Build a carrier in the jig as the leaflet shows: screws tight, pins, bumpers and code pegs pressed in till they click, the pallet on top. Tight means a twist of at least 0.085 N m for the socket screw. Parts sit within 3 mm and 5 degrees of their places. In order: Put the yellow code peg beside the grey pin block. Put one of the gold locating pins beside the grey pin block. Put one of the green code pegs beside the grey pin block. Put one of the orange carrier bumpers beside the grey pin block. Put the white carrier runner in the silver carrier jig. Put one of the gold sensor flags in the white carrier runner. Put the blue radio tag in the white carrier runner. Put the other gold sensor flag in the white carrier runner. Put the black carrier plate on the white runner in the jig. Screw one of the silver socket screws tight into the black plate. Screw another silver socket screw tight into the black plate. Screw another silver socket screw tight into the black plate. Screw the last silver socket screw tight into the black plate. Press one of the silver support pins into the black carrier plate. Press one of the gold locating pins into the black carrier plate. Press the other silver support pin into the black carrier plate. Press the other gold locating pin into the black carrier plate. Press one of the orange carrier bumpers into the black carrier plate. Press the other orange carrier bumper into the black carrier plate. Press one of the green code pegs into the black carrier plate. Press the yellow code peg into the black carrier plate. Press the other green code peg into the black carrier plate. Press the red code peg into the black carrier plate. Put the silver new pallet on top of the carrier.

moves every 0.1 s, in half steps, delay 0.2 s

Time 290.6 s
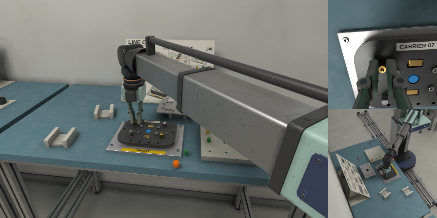C527 R476595414500600500598500483011e489538392

hold
R500498500500500500514
R500500500500500500512
hold
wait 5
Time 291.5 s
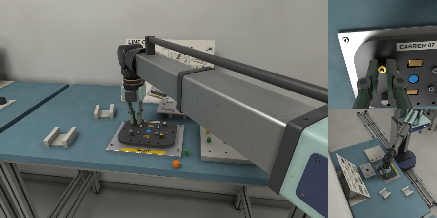C527 R476595414500600500598500483013e489538392

hold
R501484498
R504468495
R515456478
R531454457500500500505
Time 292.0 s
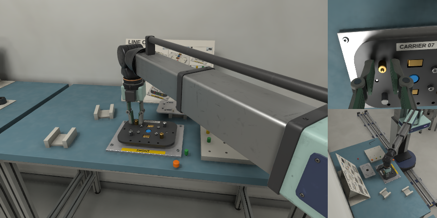C527 R476595414500600500598500483023e489538392

R548464431
R561476410500500500504
R568488398
R572494394
